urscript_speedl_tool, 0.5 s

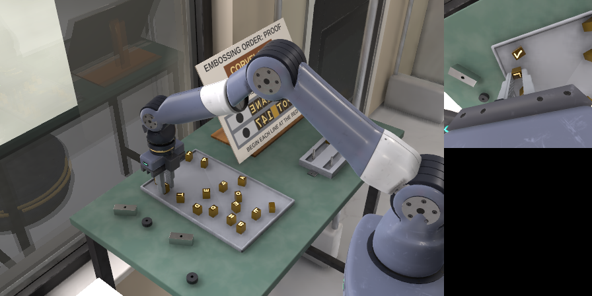R -160 844 971, -1 100 0, 66 1 75, 20. Base. Camera 874, -1 60 80, 100 2 0

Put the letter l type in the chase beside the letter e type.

speedl(in_tool([-0.035, 0.070, -0.120, 0.00, 0.00, 0.24]), a=5)
rq_move(221)
set_base([0.000, 0.000, 0.000])
